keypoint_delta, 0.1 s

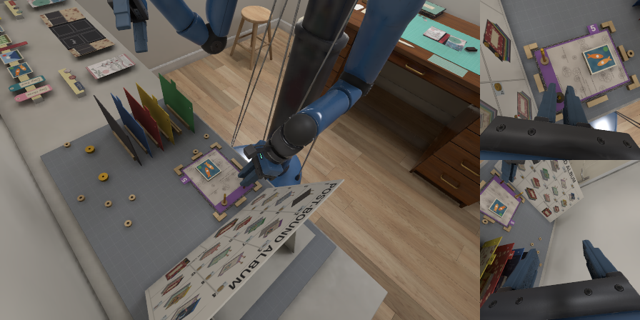R -220 307 541, 17 44 -88, -10 -88 -46, 75. L 63 595 344, -49 86 -11, -22 0 97, 17. Base. Camera 670, 7 82 57, 100 -8 0

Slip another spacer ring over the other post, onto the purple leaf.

R500500500 L500505500502501491498501509 B500500500
